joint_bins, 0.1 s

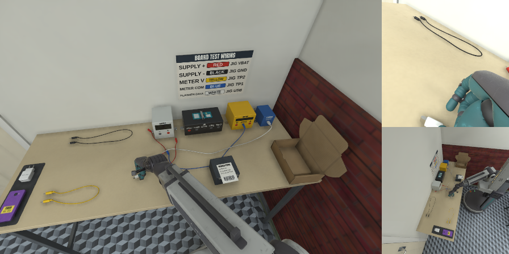R joints -38 73 46 18 -34 4, 497 438 26, -18 29 -94, 87 49 -1, 9, tips 18 28 104, 18 68 106, 6 36 87, -8 31 78, -18 32 70. Torso joints 688. Base. Head 0 46. Camera 34 172 849, 69 0 -72, 0 -100 0

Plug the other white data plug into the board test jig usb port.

128 126 131 129 130 126 32 128 128 128 128 128 128 128 128 128 128 128 128 128 128 128 128 128 128 128 128 128
